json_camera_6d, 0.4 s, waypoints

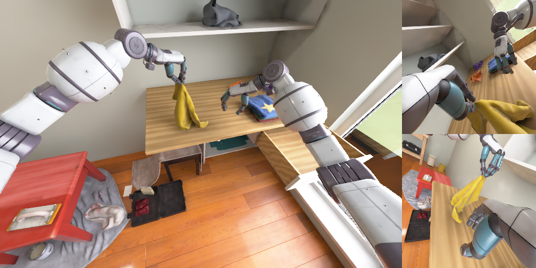R 166 -132 721, -13 65 75, -92 -35 15, 52, tips 21 22 154, 30 94 155, 6 94 155. L -99 -273 663, 16 41 90, -78 61 -14, 0, tips 23 -40 152, 31 -59 154, 7 -57 152. Base. Head 0 46. Camera 1350, 0 -69 -72
{"right": {"position": [0.166, -0.132, 0.721], "rotation": [-0.358, 0.670, -0.650, -0.925, -0.351, 0.148], "gripper": 0.052, "thumb": [0.021, 0.022, 0.154], "index": [0.030, 0.094, 0.155], "middle": [0.006, 0.094, 0.155]}, "left": {"position": [-0.099, -0.273, 0.663], "rotation": [0.610, 0.674, -0.418, -0.776, 0.615, -0.141], "gripper": 0.000, "thumb": [0.023, -0.040, 0.152], "index": [0.031, -0.059, 0.154], "middle": [0.007, -0.057, 0.152]}, "base": [0.000, 0.000, 0.000], "head": [0.000, 0.804]}

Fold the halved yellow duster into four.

{"right": {"position": [0.141, -0.132, 0.734], "rotation": [-0.346, 0.673, -0.654, -0.932, -0.328, 0.155], "gripper": 0.052, "thumb": [0.022, 0.021, 0.154], "index": [0.030, 0.094, 0.155], "middle": [0.006, 0.094, 0.155]}, "left": {"position": [-0.134, -0.256, 0.695], "rotation": [0.610, 0.674, -0.416, -0.774, 0.619, -0.132], "gripper": 0.000, "thumb": [0.025, -0.067, 0.142], "index": [0.028, -0.042, 0.145], "middle": [0.007, -0.052, 0.150]}, "base": [0.000, 0.000, 0.000], "head": [0.001, 0.804]}
